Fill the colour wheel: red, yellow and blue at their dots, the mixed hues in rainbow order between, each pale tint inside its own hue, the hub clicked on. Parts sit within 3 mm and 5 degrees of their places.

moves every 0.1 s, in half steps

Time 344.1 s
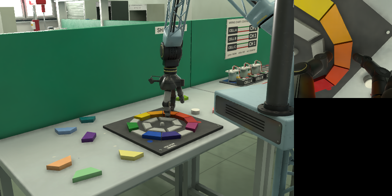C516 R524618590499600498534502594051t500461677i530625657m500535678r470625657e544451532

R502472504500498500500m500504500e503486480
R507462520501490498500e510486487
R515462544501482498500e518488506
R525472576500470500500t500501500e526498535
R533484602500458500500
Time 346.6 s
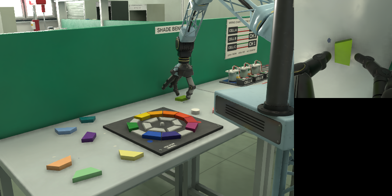C516 R548620663498600502435497576056t500459676i530625657m500539678r470625657e569474576

R500516500
R500506500
hold
hold
Rm500492500
Rt500512500m500492501
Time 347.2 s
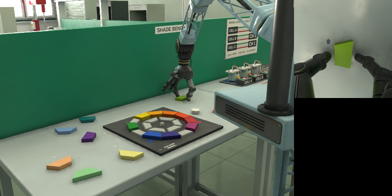C516 R548622663498600502435497576054t500460676i530625657m500537678r470625657e569475577

Rt500513500m500492501
Rm500492500
Rm500493499
Rt500504499m500489498
Rm500488498
Rm500488497
Rm500487496
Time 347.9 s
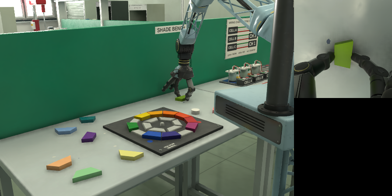C516 R548622663498600502435497576037t500468676i530625657m500529679r470625657e569475577

hold
hold
Rm500487496
R500498500
R500484500
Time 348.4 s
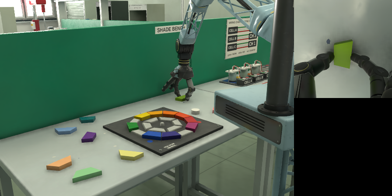C516 R548622663498600502435497576037t500467676i530625657m500528678r470625657e569475577

R498466496500498500500
R487454480500496500500
R471452458500494500500
R449456429500488500500
R432464404498484499500
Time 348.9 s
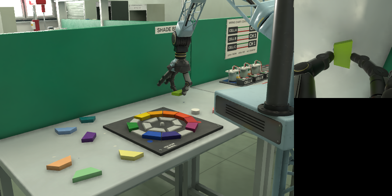C516 R540610651498600502430497572037t500467676i530625657m500527678r470625657e568465569

R423478392500482497500
R420492390498482499500
R420500387498482499500
R421500388498482499500
R418500386498482499500
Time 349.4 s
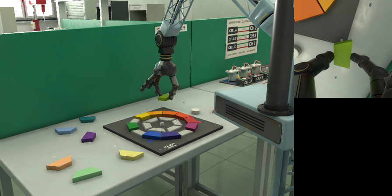C516 R519609621498600502419498559037t500467676i530625657m500527678r470625657e559455553

R418500386498482499500e459480442
R418500386497482500500e460482440
R420500387497482500500
R423506387498482499500
R421508388500482500500
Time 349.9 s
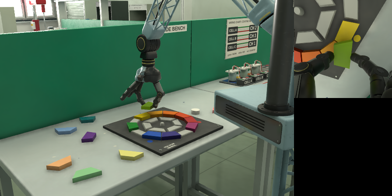C516 R497610591499600501411499545037t500467676i530625657m500527678r470625657e549451537

R423512392500482500500
R431514403500484500500
R450516427497488500500
R468514453497492500500
R486506479
